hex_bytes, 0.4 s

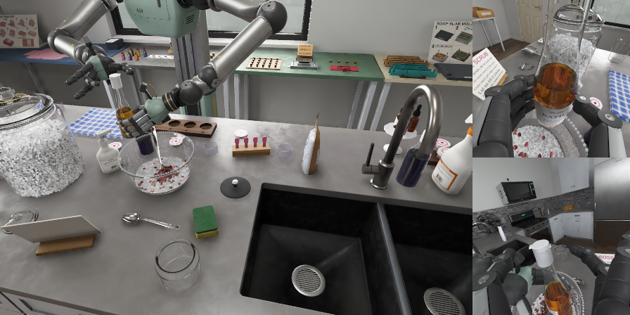R -386 316 796, 51 1 -86, -85 12 -51, 83, tips 0 -65 145, 23 101 131, 0 36 146, -23 101 131. L -370 463 786, -92 35 -19, -20 0 98, 43, tips 0 33 145, 23 -24 146, 0 -27 146, -23 -29 146. Base. Camera 1597, -2 62 79, 100 3 0

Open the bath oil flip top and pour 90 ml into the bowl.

7D47AB8398A47FD8857C98008AC7F4800800800800800800800800800800800800800800800C6D800800800800800800800800800800800800800800800
